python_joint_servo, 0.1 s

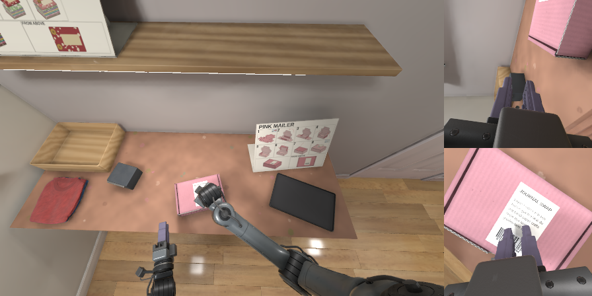R joints 1 -1 -40 99 18 -81 -19, 420 25 105, 28 17 -94, 65 -76 5, 14. L joints -18 43 -65 114 67 -7 -71, 324 205 147, 97 -2 -26, -26 2 -97, 20. Torso joints 742. Base. Camera 224 -18 878, 47 -13 -87, -27 -96 0
right.servo_j([0.020, -0.018, -0.691, 1.732, 0.309, -1.415, -0.340])
right.gripper.move(0.014)
left.servo_j([-0.314, 0.742, -1.138, 1.994, 1.174, -0.114, -1.234])
left.gripper.move(0.020)
torso.move(0.742)
base.move(0.000, 0.000, 0.000)

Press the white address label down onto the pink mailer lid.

right.servo_j([-0.092, 0.035, -0.658, 1.907, 0.333, -1.331, -0.318])
right.gripper.move(0.051)
left.servo_j([-0.328, 0.769, -1.137, 2.036, 1.183, -0.118, -1.247])
left.gripper.move(0.053)
